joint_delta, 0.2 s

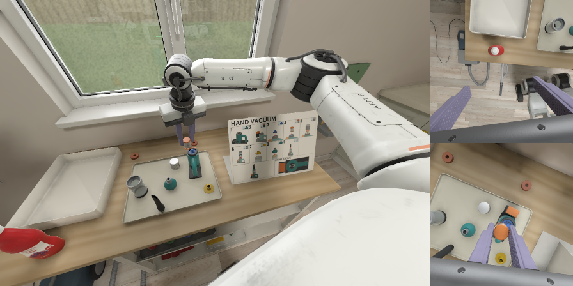R joints 99 31 -95 90 -93 83 -121, 549 -137 848, 21 0 -98, 1 -100 0, 30. L joints -17 130 31 101 129 -90 29, 397 340 1010, 0 0 -100, 0 -100 0, 128. Torso joints 234. Base. Head -28 43. Camera 143 -40 1208, 64 -35 -68, -48 -88 0

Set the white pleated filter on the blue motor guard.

R489518494497490489481498
